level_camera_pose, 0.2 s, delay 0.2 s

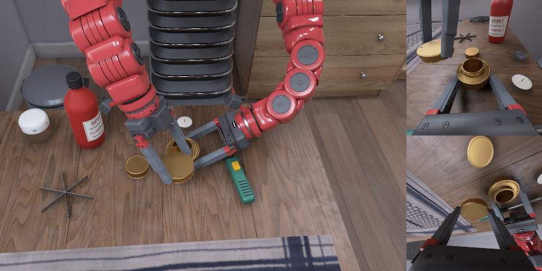R -29 612 448, 42 88 -21, 45 0 89, 66. L -12 681 524, -87 45 -22, -25 0 97, 63. Camera 697, 3 76 65, 100 -4 0
R493653362542588479545500589066 L497670381413545478475500597063

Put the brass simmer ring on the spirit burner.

R494654376548588503494500600056 L497670381413545478475500597054
